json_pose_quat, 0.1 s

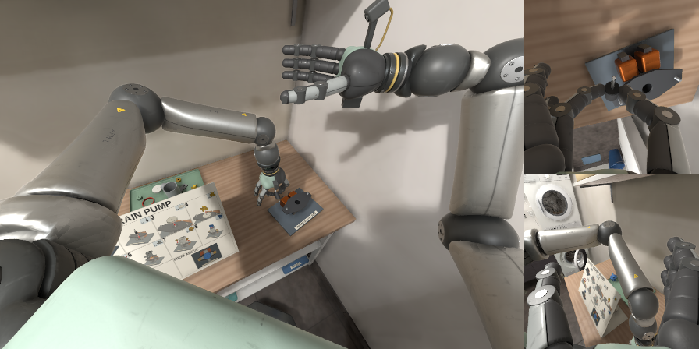R 474 87 603, -23 97 -7, 97 23 -2, 126, tips 0 -75 145, 23 74 147, 0 74 147, -23 74 147. L 557 109 131, 12 -15 -98, 54 -82 19, 14, tips 0 17 145, 23 -78 145, 0 -14 146, -23 -78 145. Base. Camera 130 25 741, 62 21 -76, 32 -95 0
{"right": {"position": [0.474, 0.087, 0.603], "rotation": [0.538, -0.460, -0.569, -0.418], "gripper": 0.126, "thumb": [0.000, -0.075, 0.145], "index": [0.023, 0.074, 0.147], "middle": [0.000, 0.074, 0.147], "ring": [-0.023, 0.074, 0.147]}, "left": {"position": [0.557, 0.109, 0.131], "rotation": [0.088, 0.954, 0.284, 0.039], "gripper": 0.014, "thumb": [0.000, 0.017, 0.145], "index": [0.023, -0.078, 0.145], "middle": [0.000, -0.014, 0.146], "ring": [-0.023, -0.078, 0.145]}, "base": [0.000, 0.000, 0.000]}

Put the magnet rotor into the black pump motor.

{"right": {"rotation": [0.538, -0.459, -0.569, -0.419]}, "left": {"position": [0.559, 0.087, 0.141], "rotation": [0.064, 0.962, 0.215, 0.158], "gripper": 0.000, "thumb": [0.000, 0.009, 0.142], "index": [0.023, -0.079, 0.145], "middle": [0.000, -0.003, 0.142]}}
